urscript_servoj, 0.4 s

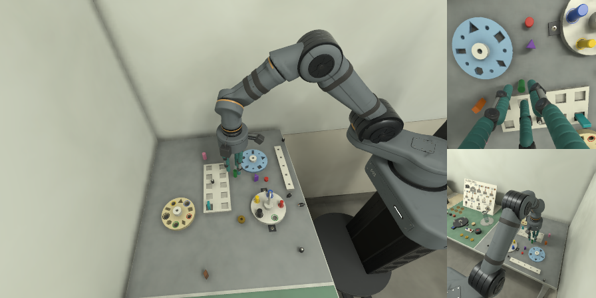R joints 41 -35 39 91 -16 58 -56, 588 -145 60, 1 0 -100, -57 82 -1, 33. Torso joints 747. Base. Camera 597 338 711, 3 -67 -74, -100 5 -9
servoj([0.7078, -0.6048, 0.6757, 1.5851, -0.2773, 1.0203, -0.9773])
rq_move(190)
set_torso([0.747])
set_base([0.000, 0.000, 0.0000])

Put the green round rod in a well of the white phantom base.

servoj([0.7158, -0.6147, 0.7239, 1.6106, -0.2517, 0.9338, -0.9489])
set_base([0.000, 0.000, -0.0001])
